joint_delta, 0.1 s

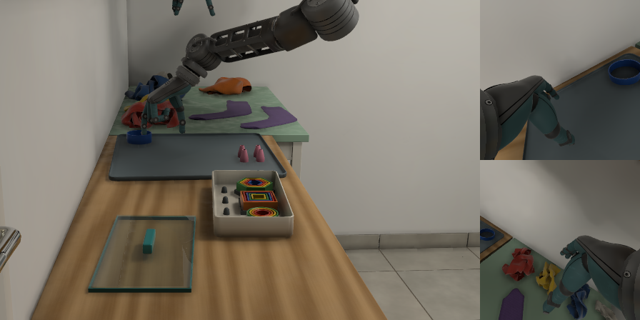R joints 47 86 -62 137 -135 61 -118, 432 -299 349, 1 1 -100, 100 0 1, 96, tips 15 -12 123, 21 106 124, 4 106 125, -13 107 122. L joints 25 42 -58 92 10 -56 67, 530 236 81, 0 0 -100, -99 -16 0, 56, tips 15 2 124, 15 -95 126, 6 -44 74, -10 -40 66. Torso joints 546. Base. Camera 508 1805 447, -11 -96 -27, -99 11 2

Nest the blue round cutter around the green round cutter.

R500500500500500499500500 L532425486451494490466501t500500500i500500500m500500500r500500500
